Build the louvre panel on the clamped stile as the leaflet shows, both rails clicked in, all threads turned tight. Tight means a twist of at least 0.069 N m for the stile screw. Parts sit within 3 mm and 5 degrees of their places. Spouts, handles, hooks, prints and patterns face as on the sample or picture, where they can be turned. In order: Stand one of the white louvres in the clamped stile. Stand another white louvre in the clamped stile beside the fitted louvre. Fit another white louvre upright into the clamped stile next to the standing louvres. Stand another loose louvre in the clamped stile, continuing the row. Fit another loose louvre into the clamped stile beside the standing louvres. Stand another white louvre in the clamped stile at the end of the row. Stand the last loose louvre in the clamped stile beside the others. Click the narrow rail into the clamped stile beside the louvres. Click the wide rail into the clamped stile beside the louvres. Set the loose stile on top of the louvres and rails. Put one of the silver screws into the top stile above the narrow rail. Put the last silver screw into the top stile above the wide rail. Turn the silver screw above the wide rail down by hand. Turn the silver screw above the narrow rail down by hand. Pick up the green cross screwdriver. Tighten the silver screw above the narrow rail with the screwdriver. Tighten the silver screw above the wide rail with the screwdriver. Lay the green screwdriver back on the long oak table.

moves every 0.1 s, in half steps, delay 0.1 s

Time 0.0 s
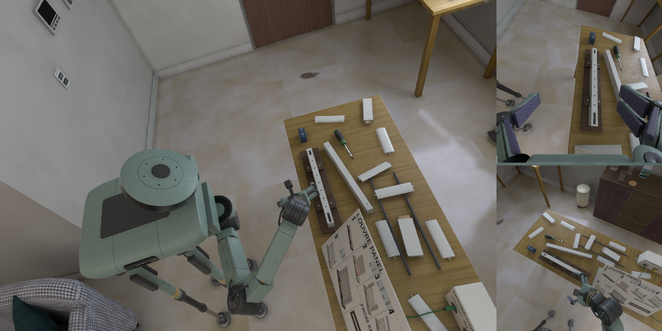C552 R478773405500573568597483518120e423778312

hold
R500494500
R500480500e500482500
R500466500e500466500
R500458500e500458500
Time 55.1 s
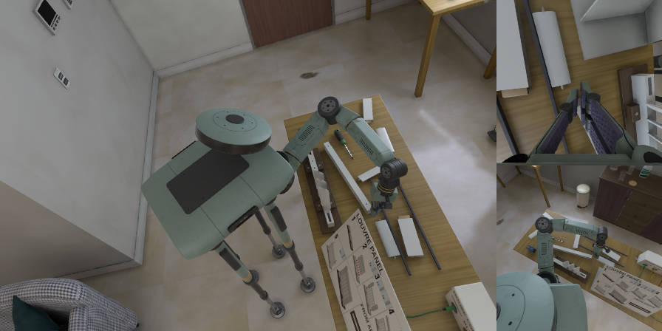C552 R552823398477596485403478508003e523757490

R531534414520482476500e555502409
R528532423517482476500e546504414
R520526448512486480500
R509520472507490484500
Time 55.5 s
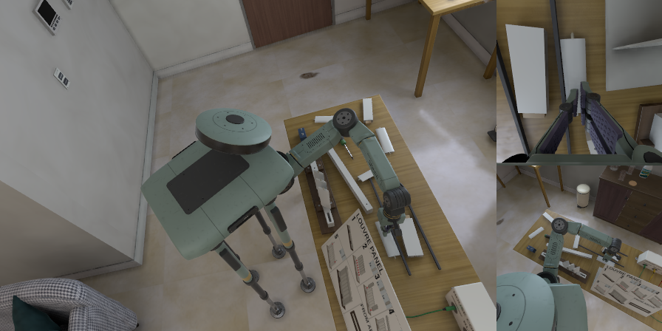C552 R559830380495600497400494493003e536757470

R505510491504494492500
hold
hold
R498500501
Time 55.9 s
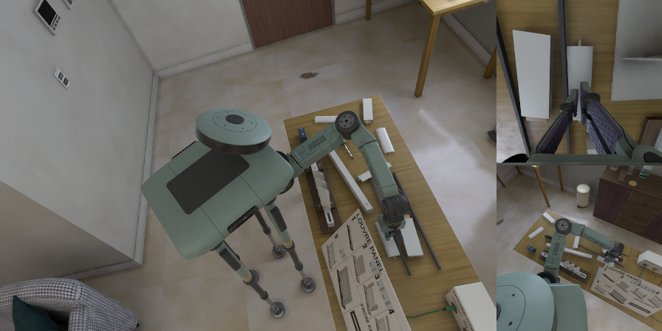C552 R560831378500600500401500489003e538755465

hold
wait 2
R500504500
R500508500
R498510501502500499500
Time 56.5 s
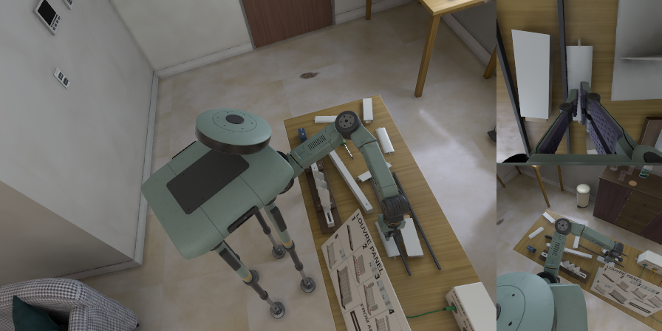C552 R560832378500600500401500489003e538756465

R497510500
R499510498
R500510500
R500510500
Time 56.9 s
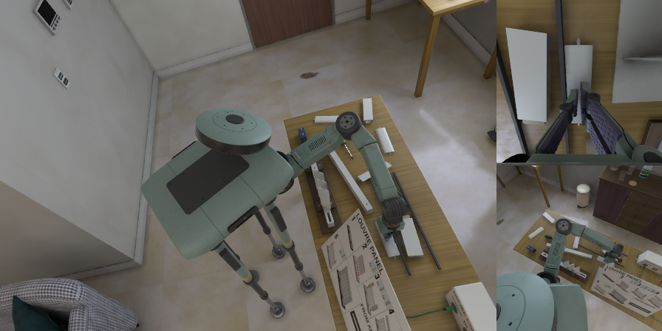C552 R559834378500600500401500489003e538756464

R500512500
R500512500
R500510500
R500508500
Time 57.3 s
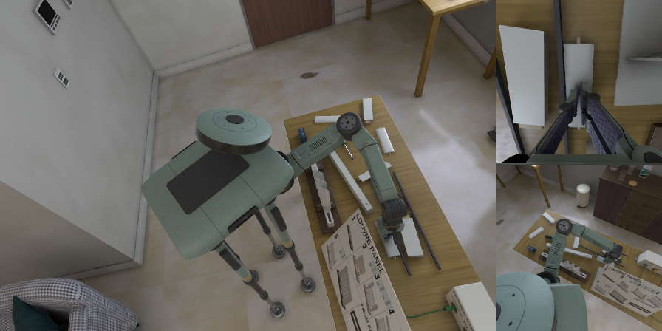C552 R559837378500600500401500489003e539758464

R500508500
R500500500
hold
hold
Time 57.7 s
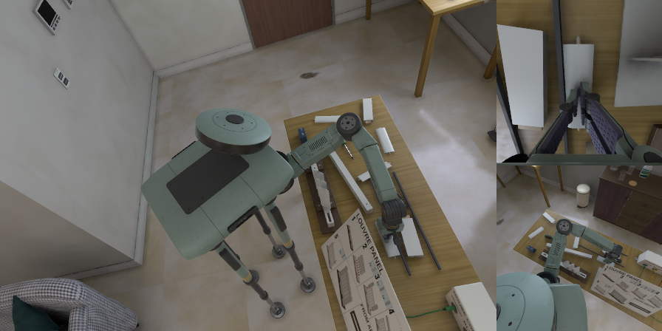C552 R559837378500600500401500489003e539758464

hold
R500500500500500500497
hold
R500500500500500500503
R501502502
R498502501
R493502501
R487502500
R483502498
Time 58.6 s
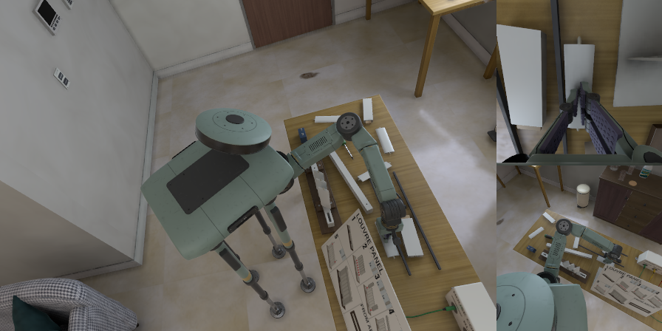C552 R558837378500600500401500489003e538758464

R483502498
R485502497
R487502497
hold
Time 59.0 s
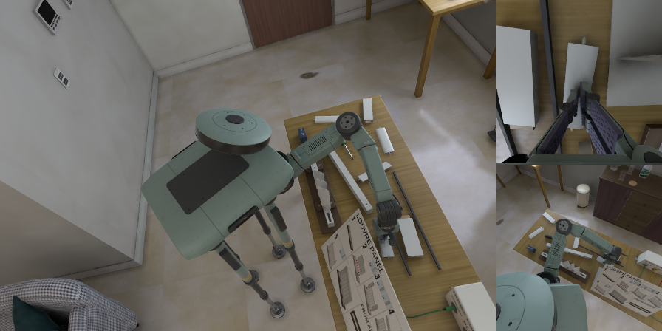C552 R555837378500600500401500489003e538757465

R497502500
hold
R500502500500500500497
R500498500500500500540
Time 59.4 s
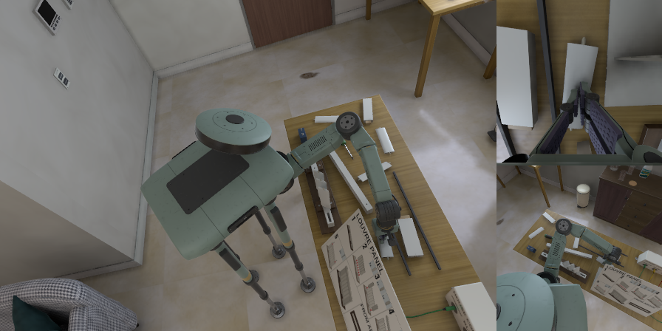C552 R554837378500600500401500489003e538757464

R500490500500500500540
R500476497500500500540e498498501
R501460492500500500540e504512499
R502456486500500500540e506512495
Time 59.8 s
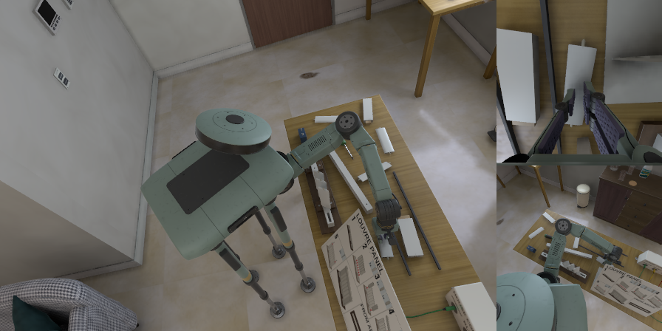C552 R554833377500600500401500489018e538756465

R503462487500500500533
R502476493
R500490497
hold
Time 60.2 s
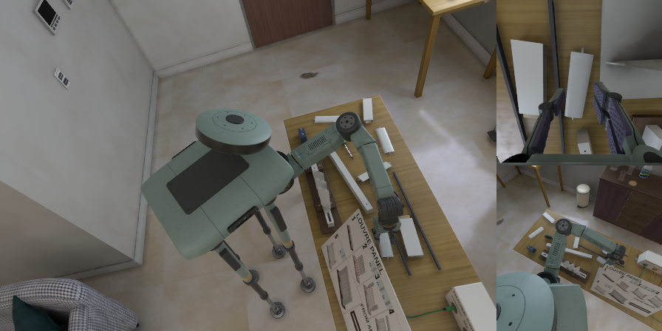C552 R555826375500600500401500489054e538757464

R500500500
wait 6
R501508502500506500496
R501518502500512500500
R504534502500518500500
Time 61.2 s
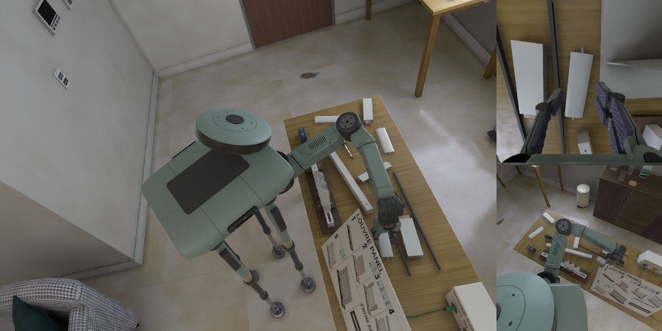C552 R555827375500600500400500492052e539758464

R504542502500520500500
R503538500500512500500
R500530500500504500500
R500524500
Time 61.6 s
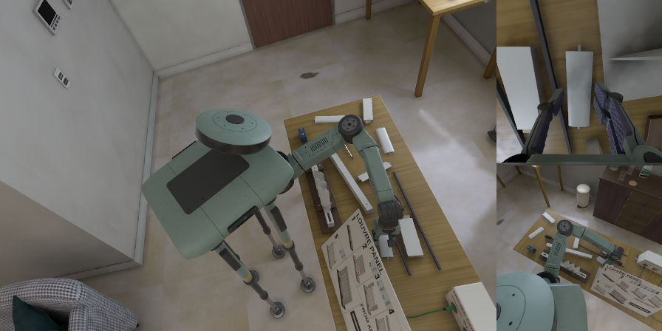C552 R556835375500600500400500503052e540762464

R500518500
hold
R500502500
R500500500500500500478
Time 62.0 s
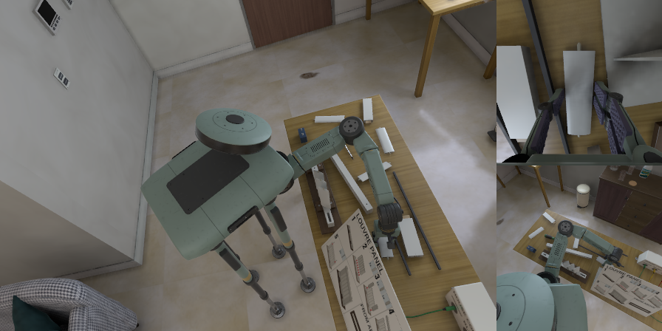C552 R555839375500600500400500503052e541764463

hold
hold
hold
hold
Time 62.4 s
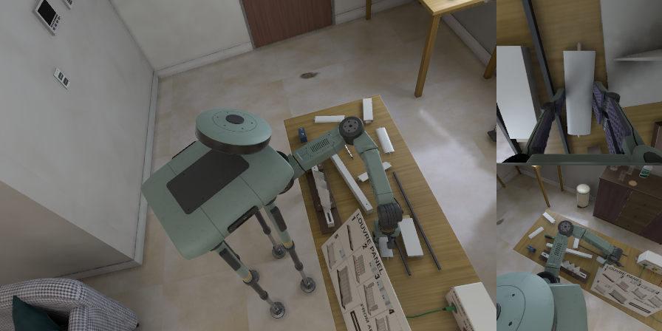C552 R555839375500600500400500503045e541764464

hold
hold
hold
R502484499
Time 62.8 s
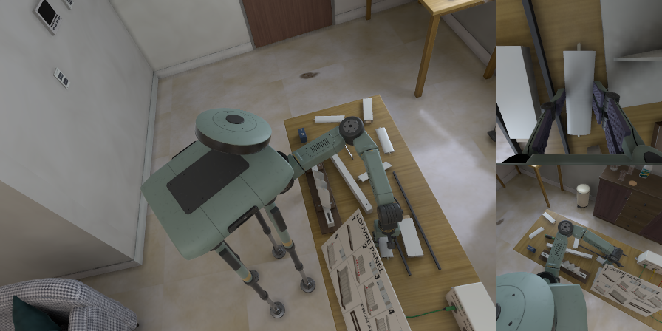C552 R555839375500600500400500503045e541764463

R501468502498502501500
R499454511496514508500
R499448524494526515500
R500448544491536520500
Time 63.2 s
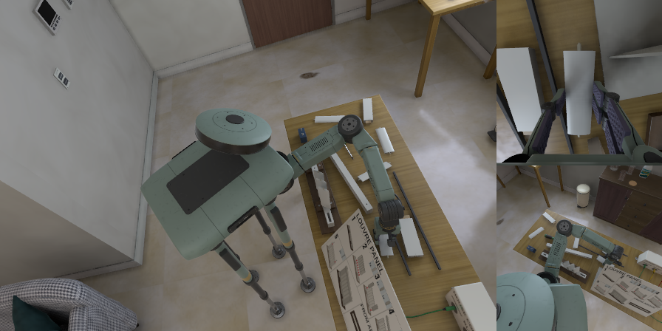C552 R555832376498600499400498508045e539762465

R499452565487544526500
R496456581484546531500
R495458586482542535500
R493460590480540536500
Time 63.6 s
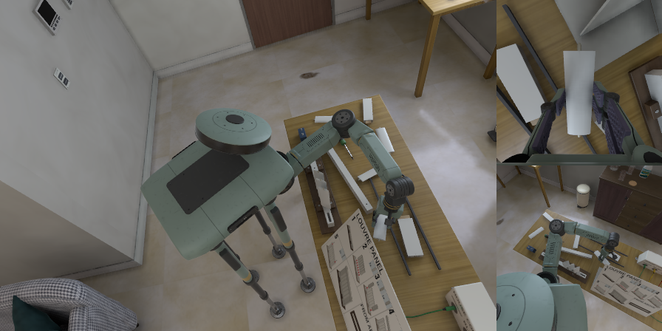C552 R555821390478597492410483539045e535767478

R493462593479538538500e472510545
R490464596476532540500e467478539
R485462599474528541500e466466535
R479464599472522545500e465470533
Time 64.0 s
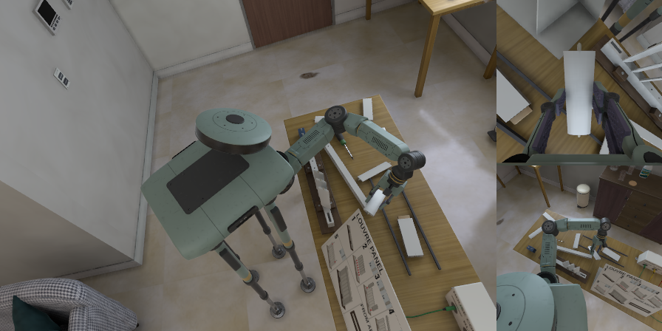C552 R553813410449585486431470566045e528769489

R474466593471514547500e469476528
R466468589468504546500e463496537
R457472586468496546500e453476538
R441478576468486544500e440474546
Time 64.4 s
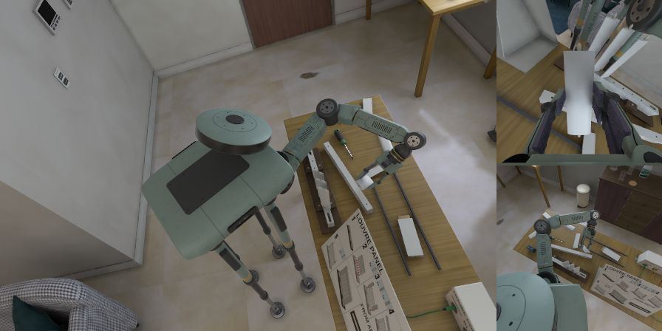C552 R546804433421554473451468581045e517763499

R429480565469476538500e421490561
R417488554468470531500e401508572
R407494547469466525500e377516576
R401500539469464515500e356524573
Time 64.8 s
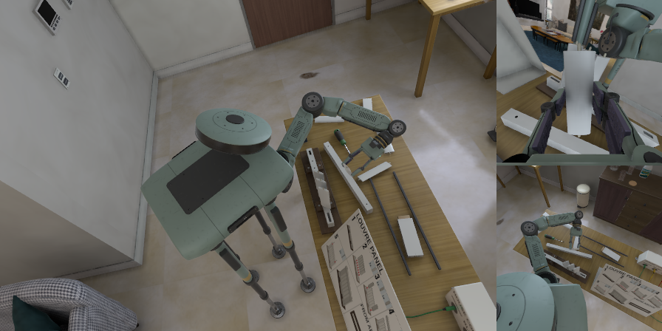C552 R529800447418523448443475578045e495763514

R398504533469462507500e347528559
R405508523470464498500e346530542
R413512513471466493500e354536526
R440514502477474490500e392538513
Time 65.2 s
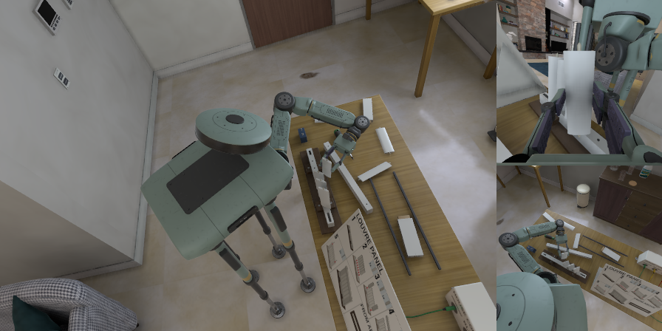C552 R510801453434507426425488566045e469768523

R468514492485484491500e437530505
R487510493493494495500
hold
hold
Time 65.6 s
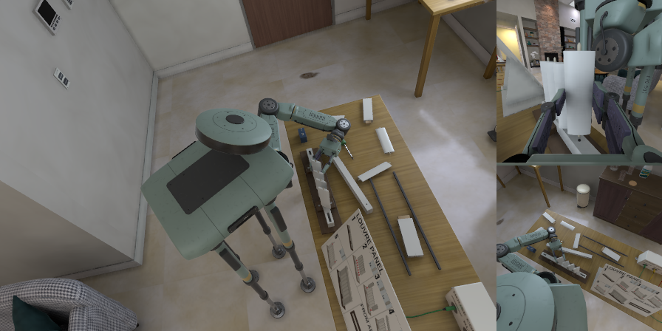C552 R502803452445500417417500555045e453774525

hold
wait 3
R500502500
R500506500
R500508500
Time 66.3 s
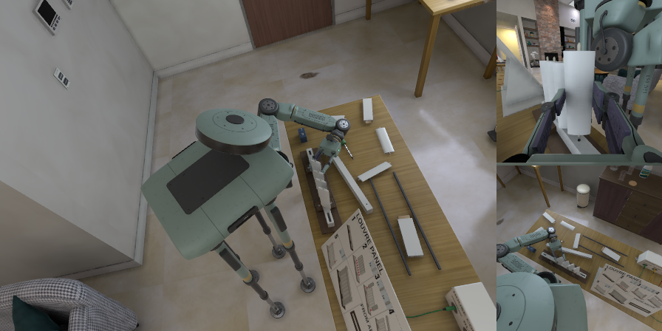C552 R501804452445500417417500555045e453774525

R500510500
R500510500
R502510499
R502508499
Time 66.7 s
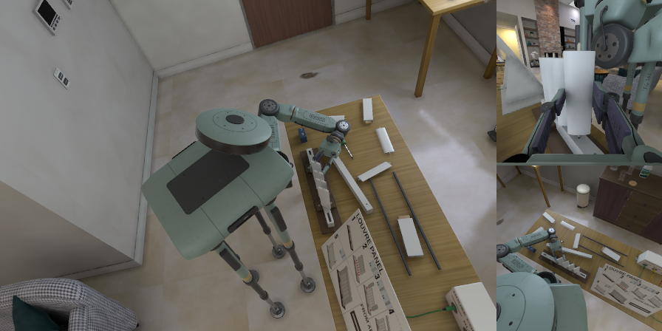C552 R502806452445500417417500555045e453776525

R500508500
R500510500500500500500
R500510500
R500506500
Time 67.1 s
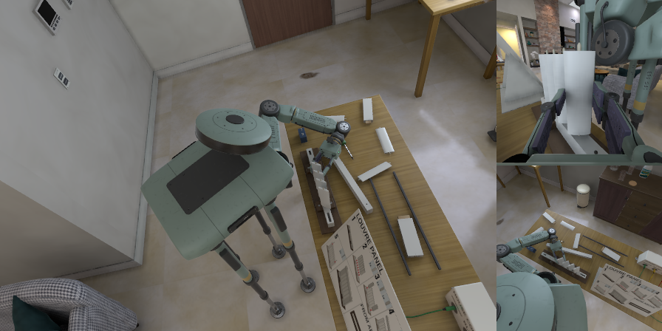C552 R502808452444500417417500556045e453777525

hold
hold
R500500500500500500513
hold
hold
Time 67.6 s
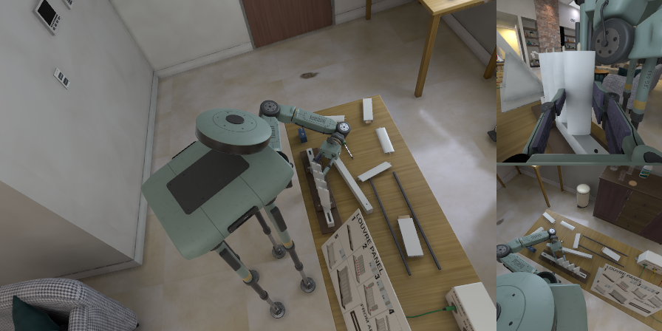C552 R502808452444500417417500556045e453778525

hold
hold
hold
hold
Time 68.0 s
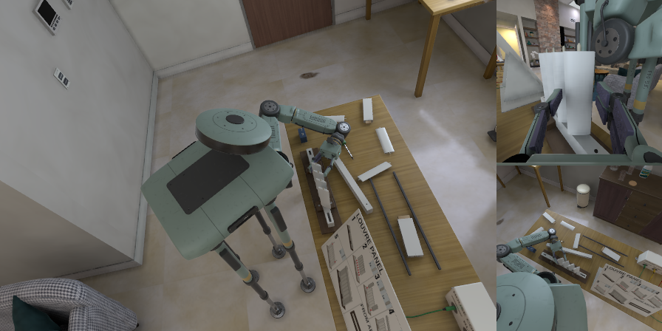C552 R502808452444500417417500556058e453778525

R506500511e507494499
R516500523501500502500e513492500
R532500536510498500500e517484499
R546502545521494494500e520468496
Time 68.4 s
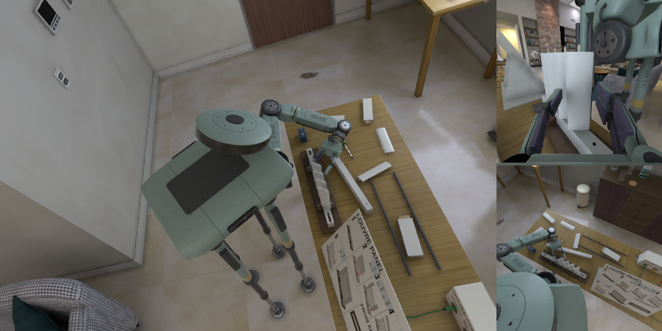C552 R504808456445501417417499555058e455777525

R563506547534490491500e526460494
R579510547542488489500e537452491
R585516545545486489500e544448488
R590518545547486488500e549446484
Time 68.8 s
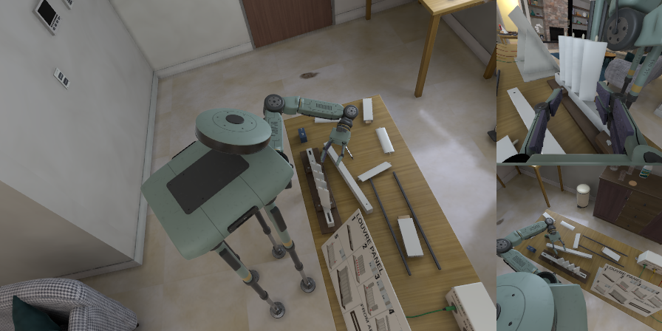C552 R522811467454531417412490546058e464766523

R591520542548486487500e545450482
R592520541550484485508e545450479
R591518542548484487500e540468483
R592518544550484485500e538486487
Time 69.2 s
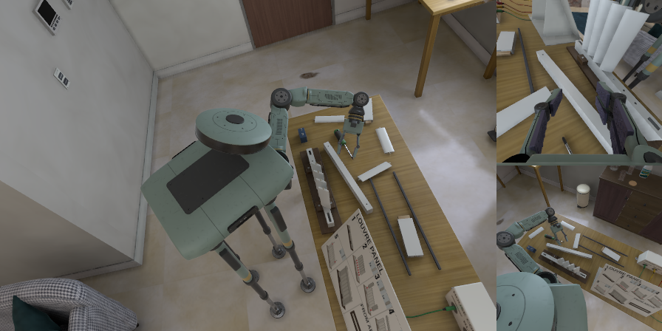C552 R539814476465559428407485533059e471758520

R591520542547484485500e537498491
R592518544549484484500e539502491
R590518545549484484500e540498489
R589518546547484485500e543498486
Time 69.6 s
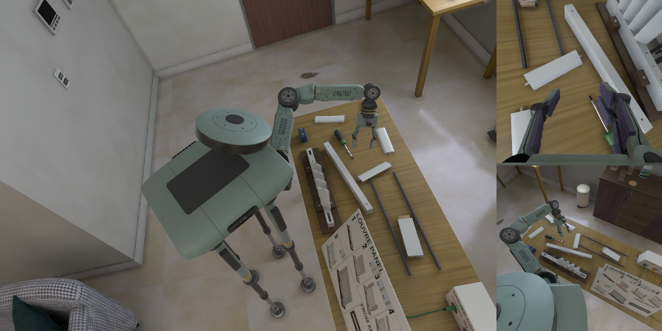C552 R559818486479585451402486517066e480757518

R587520548544484485500e546498484
R589522549544486485500e548490477
R583522546544486485500e545498479
R575522542543488486500e543508483
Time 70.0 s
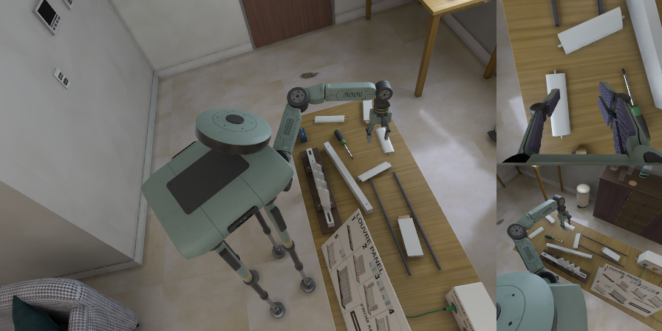C552 R578822496492598479400493502066e491756514

R552522530532492489500
R525516516519494492500
R508508507
R503504500503500497500
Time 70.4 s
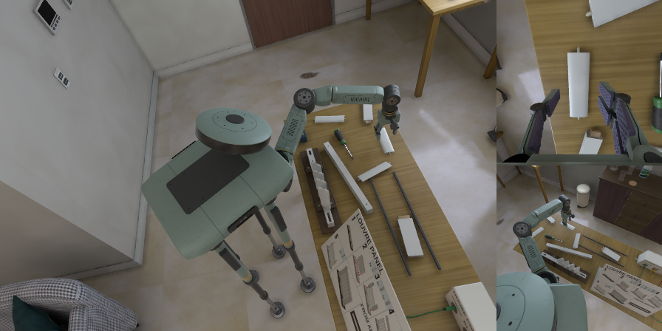C552 R587826502500600499400499495066e498756511

hold
hold
hold
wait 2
R499508498
